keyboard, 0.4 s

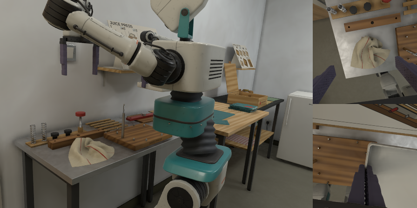R -52 183 1318, 1 100 0, 66 -1 75, 3. L -307 103 1000, 0 100 -1, 67 0 74, 128. Base. Camera 450, 2 21 98, 100 -7 0

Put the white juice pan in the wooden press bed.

R> a55 r3 s91 q1 x3
